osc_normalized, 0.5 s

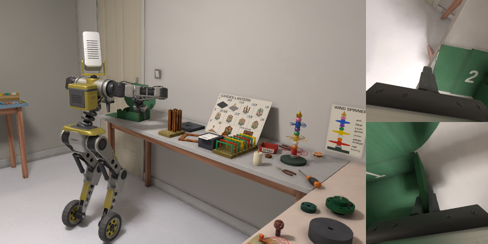R 451 -137 25, 45 -3 -89, -8 -100 0, 9. L 479 261 25, 0 -4 -100, -7 -100 4, 0. Base. Camera -1573 -1527 620, 86 44 -25, 46 -89 4

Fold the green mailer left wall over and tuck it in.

[0.002, -0.021, 0.000, 0.000, 0.000, 0.000, 0.89, -0.005, -0.065, -0.072, 0.040, 0.003, 0.000, 1.00, 0.000, 0.000, 0.000]
